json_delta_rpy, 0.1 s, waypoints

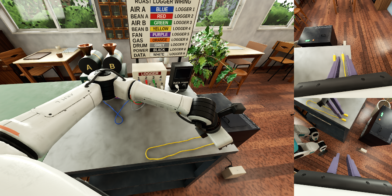R 328 -393 1022, 17 20 -97, 76 -65 0, 29. L 469 -155 893, 35 -50 -79, -81 -58 1, 23. Base. Head 23 40. Camera 148 33 1302, 70 30 -64, 39 -92 0

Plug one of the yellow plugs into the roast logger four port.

{"right": {"position": {"x": -0.2, "y": 0.4, "z": 0.0}, "rotation": {"roll": 0.2, "pitch": 0.0, "yaw": -0.1}}, "left": {"position": {"x": 9.2, "y": -11.8, "z": -23.1}, "rotation": {"roll": -0.2, "pitch": -0.3, "yaw": -0.4}}, "head": {"pan": -0.2, "tilt": 0.0}}
